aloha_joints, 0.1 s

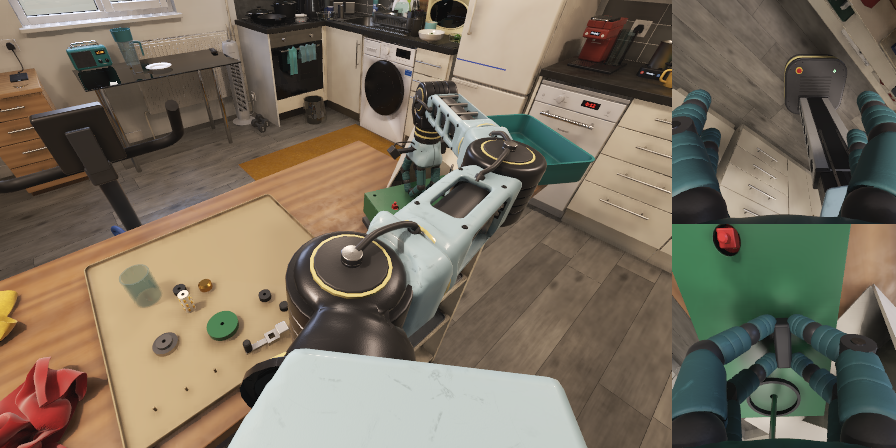R joints 92 135 -91 58 -92 90 169, -61 -754 115, 0 0 -100, 42 -91 0, 7, tips 19 -13 130, 19 10 131, -19 12 130, -19 -12 130. L joints 125 68 -94 129 -61 103 -26, 328 226 282, 0 0 -100, 0 -100 0, 112, tips 19 66 131, 19 -66 131, -19 -66 131, -19 66 131. Torso joints 737. Base. Head -83 41. Camera 61 -86 565, 9 -75 -66, -99 -12 0
[2.188, 1.186, -1.646, 2.251, -1.070, 1.805, -0.454, 1.00, 0.019, 0.066, 0.131, 0.019, -0.066, 0.131, -0.019, -0.066, 0.131, -0.019, 0.066, 0.131, 1.614, 2.355, -1.584, 1.013, -1.605, 1.566, 2.941, 0.06, 0.019, -0.013, 0.130, 0.019, 0.010, 0.131, -0.019, 0.012, 0.130, -0.019, -0.012, 0.130, 0.737, 0.000, 0.000, 0.000, -1.449, 0.718]

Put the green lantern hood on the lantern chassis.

[2.189, 1.187, -1.647, 2.251, -1.070, 1.805, -0.455, 1.00, 0.019, 0.066, 0.131, 0.019, -0.066, 0.131, -0.019, -0.066, 0.131, -0.019, 0.066, 0.131, 1.610, 2.358, -1.578, 1.017, -1.603, 1.570, 2.943, 0.00, 0.019, 0.008, 0.118, 0.019, -0.025, 0.107, -0.019, -0.025, 0.103, -0.019, 0.023, 0.108, 0.737, 0.000, 0.000, 0.000, -1.449, 0.718]
